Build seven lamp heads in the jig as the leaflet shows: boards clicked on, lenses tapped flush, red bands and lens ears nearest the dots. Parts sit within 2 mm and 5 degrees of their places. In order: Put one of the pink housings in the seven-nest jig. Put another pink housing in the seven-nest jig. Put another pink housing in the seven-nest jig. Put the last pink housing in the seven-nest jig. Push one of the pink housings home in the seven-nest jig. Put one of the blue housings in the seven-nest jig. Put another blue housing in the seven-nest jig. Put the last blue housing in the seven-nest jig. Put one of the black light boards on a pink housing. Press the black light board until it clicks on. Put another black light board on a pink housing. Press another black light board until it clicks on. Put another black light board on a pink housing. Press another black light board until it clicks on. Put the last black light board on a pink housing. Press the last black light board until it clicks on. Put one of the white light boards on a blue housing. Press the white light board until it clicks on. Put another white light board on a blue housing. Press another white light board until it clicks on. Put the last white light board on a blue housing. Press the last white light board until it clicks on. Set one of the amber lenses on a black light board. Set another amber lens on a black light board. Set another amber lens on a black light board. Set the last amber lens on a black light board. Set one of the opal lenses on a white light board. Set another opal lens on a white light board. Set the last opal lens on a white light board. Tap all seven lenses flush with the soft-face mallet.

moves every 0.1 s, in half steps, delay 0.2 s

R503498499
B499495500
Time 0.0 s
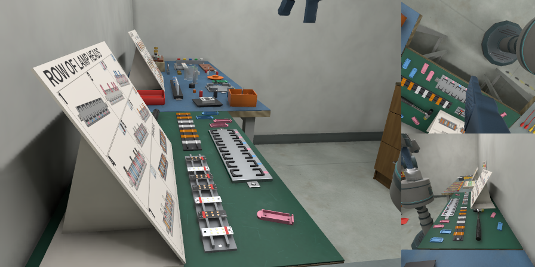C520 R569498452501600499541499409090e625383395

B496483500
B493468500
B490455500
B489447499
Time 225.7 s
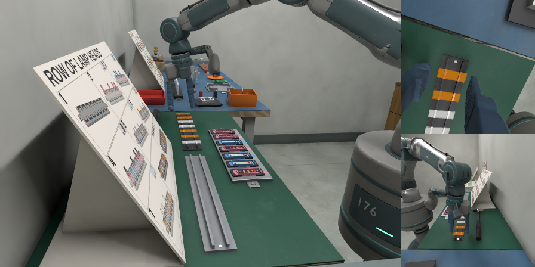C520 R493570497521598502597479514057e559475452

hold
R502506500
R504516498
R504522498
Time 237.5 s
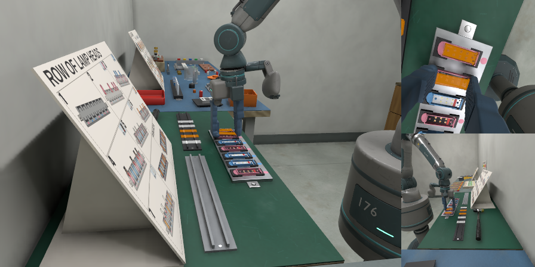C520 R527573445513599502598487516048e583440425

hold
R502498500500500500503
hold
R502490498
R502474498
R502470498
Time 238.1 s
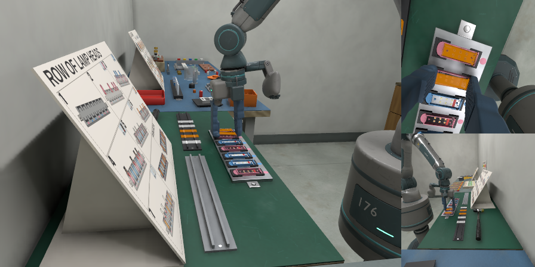C520 R528573445513599501598487516051e583440425

hold
hold
R502498500
hold
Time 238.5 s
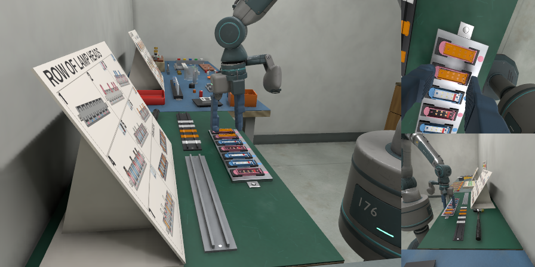C520 R528569445513599502598487516051e585439424

hold
R483488504500502500505
R460478512500502498500
R425482524501502494500
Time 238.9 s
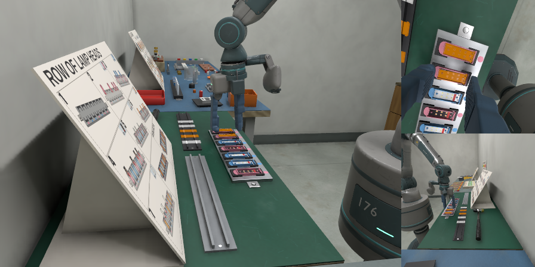C520 R527569445513599501598487516051e585439424

R398492534501500492500
R394502536503500492500
R411504531503502494500
R444510518
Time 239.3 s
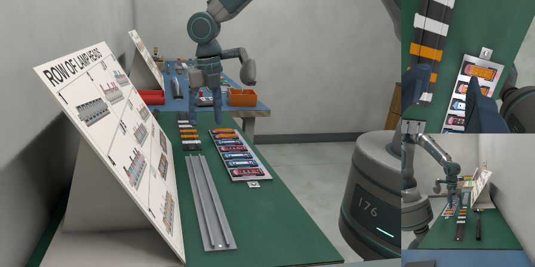C520 R510566451518598502597482515057e576446427

R473516508
hold
R500502500
hold
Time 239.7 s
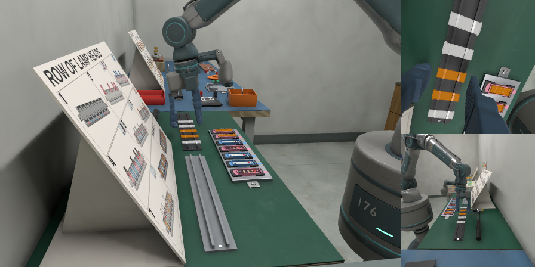C520 R500569454520598502597480514057e565456430

R502498500500500500500
hold
hold
R502506500
R504516500
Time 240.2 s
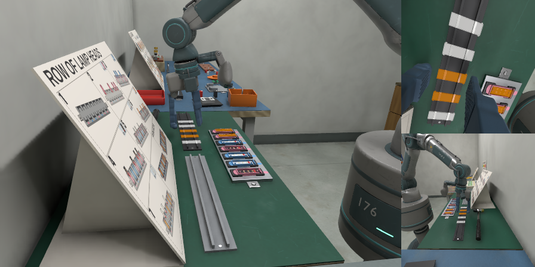C520 R500570454520598502597480514056e565456430

R504522500
R502520500
hold
R502502498
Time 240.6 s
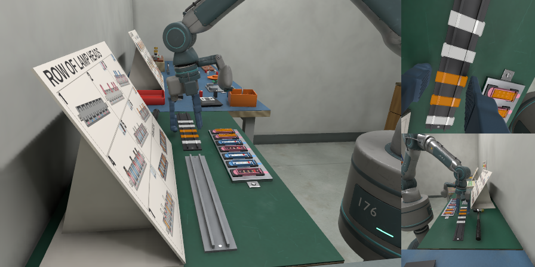C520 R500573454520598502597480514056e563458431

hold
R504498498500500500490
hold
hold
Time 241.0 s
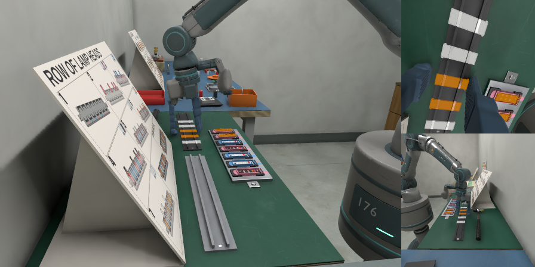C520 R500574454520598502597480514057e563458431

hold
hold
hold
R502492500
R502488500
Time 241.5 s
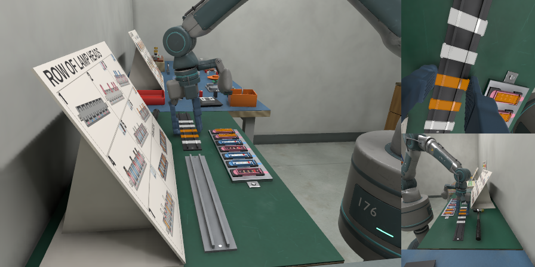C520 R500575454520598502597480514048e563458431

R502484498
R502482498
R502484498
hold
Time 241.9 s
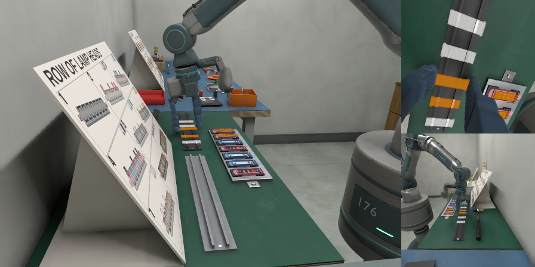C520 R500573454520598502597480514048e564457430

hold
hold
R502484500
R504474496
R519476483500500502500
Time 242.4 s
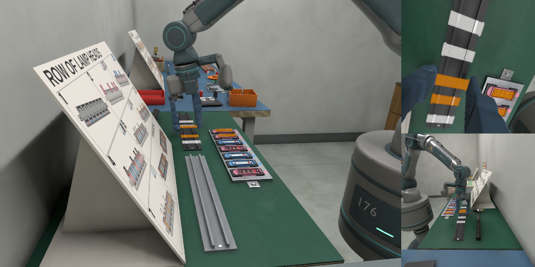C520 R500571454520598502597480514048e565456430

R536488464
R564496438500500504500
R584496417500498506500
R599496405499500508500
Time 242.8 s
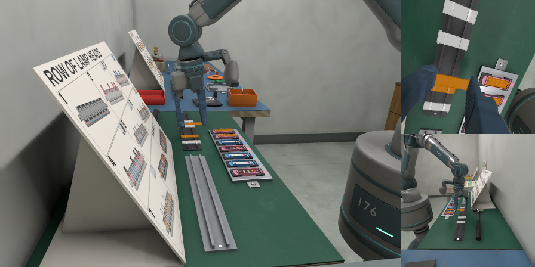C520 R504568450519598502597481514048e568452428

R598496403500500506500
R583496419498500504500
R562498437498500502500
R535506465
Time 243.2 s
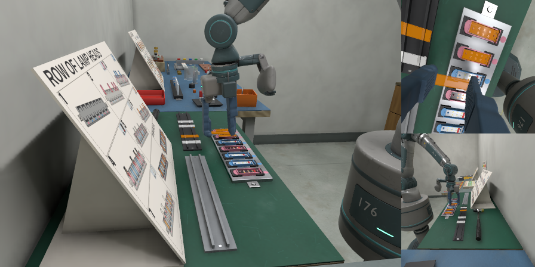C520 R524568431514599503598486514048e582440419

R518514484498500500500
R504522496
R504522498
R502514500
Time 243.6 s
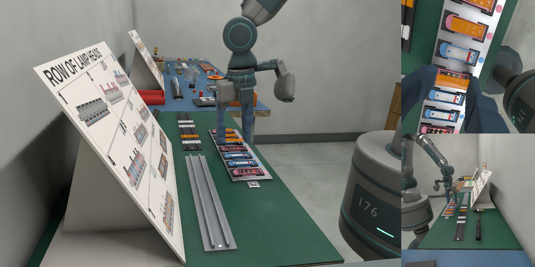C520 R530570424513599502598487514048e587436415

hold
hold
hold
R502498498500500500503
hold
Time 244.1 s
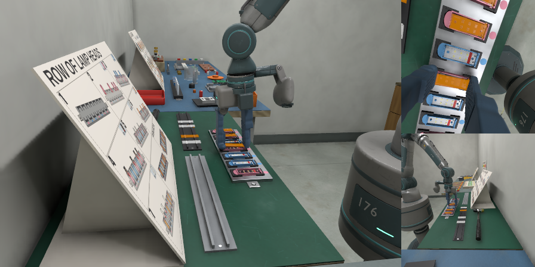C520 R530573424513599501598487514048e585438416

R502490498
R502474500
R502470500
R502482500
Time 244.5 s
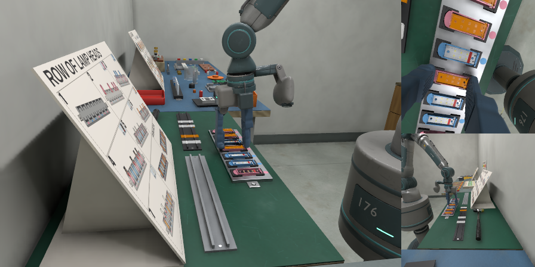C520 R530571424513599501598487514051e586437415

R502494498
hold
hold
R485486513500500500505
R461478528500500498500
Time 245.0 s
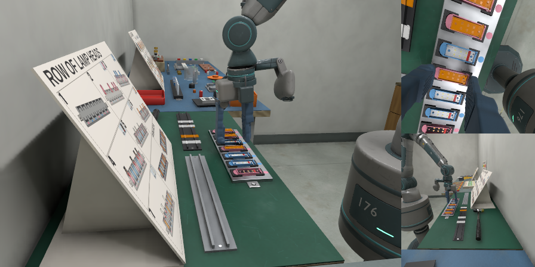C520 R530569424513599501598487514052e588436415

R423482551501500494500
R397494569503500492500
R391502573503500492500
R406504565502500494500
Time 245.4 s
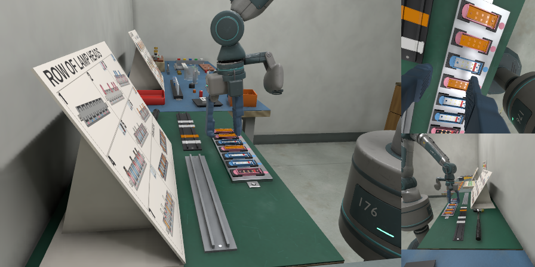C520 R522566430515599501598485514056e583439418

R441510542
R470516522
R492512505
hold
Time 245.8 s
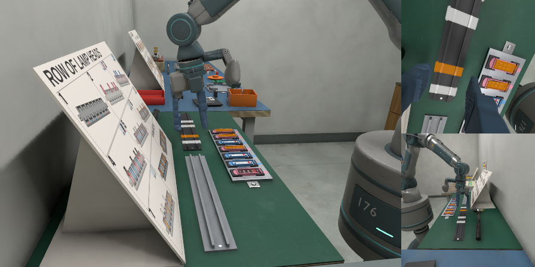C520 R502568443520598502597480514057e568452424

R502498498500500500500
hold
hold
R502506500
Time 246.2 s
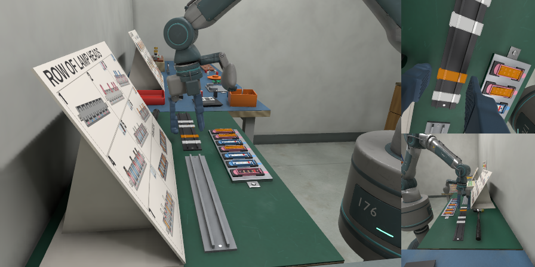C520 R501569444520598502597480514057e566453425

R504516500
R504522498
R502520498
R502512498
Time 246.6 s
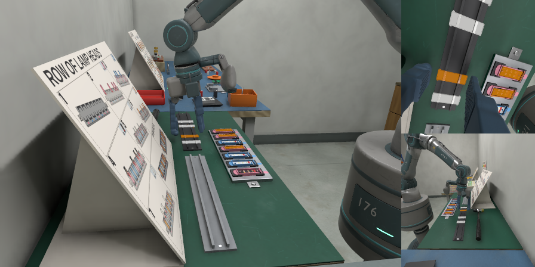C520 R501571444520598502597480514057e565454425

hold
hold
R502496500500500502490
hold
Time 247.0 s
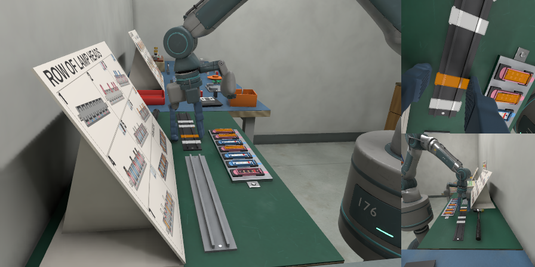C520 R501574444520598502597480514057e564455425

R504498500500500500500
R502498498
R502496498
R502492498
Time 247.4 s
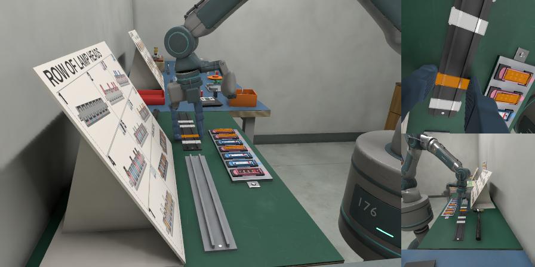C520 R501574444520598502597480514048e564455425

R504486500
R502482500
R502482500
hold
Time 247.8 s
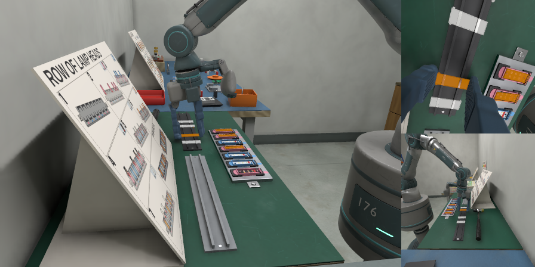C520 R501573444520598502597480514048e565454425

R502494498
hold
hold
R502484498
R502472498500506500500
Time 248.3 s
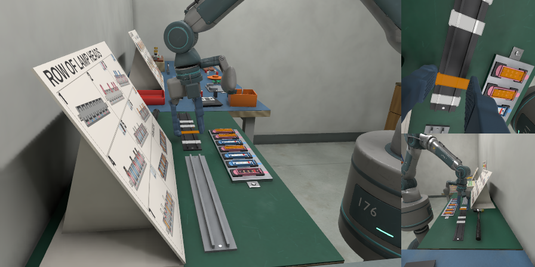C520 R501571444520598502597480514048e566454425

R507474490500530502500
R511488483500556502500
R514498470500584502500
R519498457500604502500
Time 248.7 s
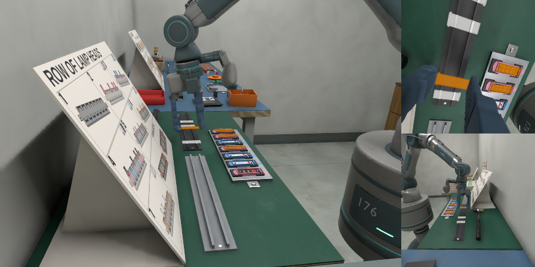C520 R502568442519598500598481501048e568452425

R526496440501614502500
R531496427501616502500
R534496416501616502500
R539496408502616501500
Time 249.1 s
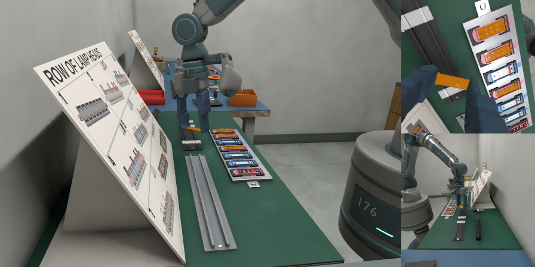C520 R505568434515598490579482442048e571448424

R541496404502616501500
R539496403502616500500
R536498410502612500500
R535498419500608500500
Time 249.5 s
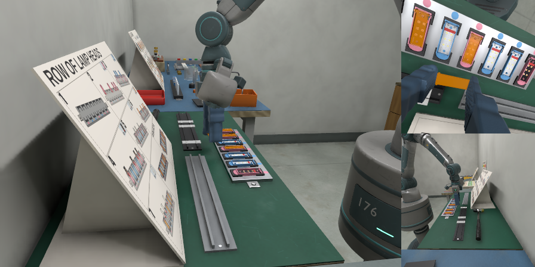C520 R512568416503599485510485402048e581440416

R530498433500604500500
R524496443500602500500
R519496453501600499500
R516496462501596498500
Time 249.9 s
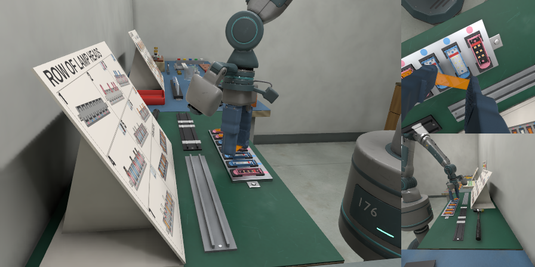C520 R519568400493599490437487423048e590435408

R511500474500576500500
R509508486498546499500
R505516495498520500500
R502524500
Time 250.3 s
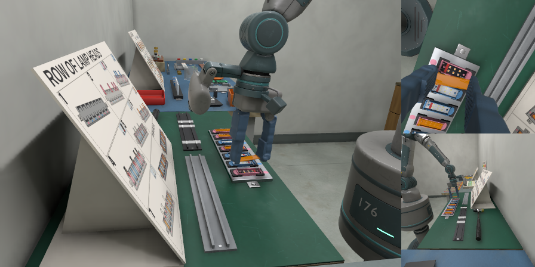C520 R522568392489599497403489477048e593434403

R502522500
hold
hold
R502496500
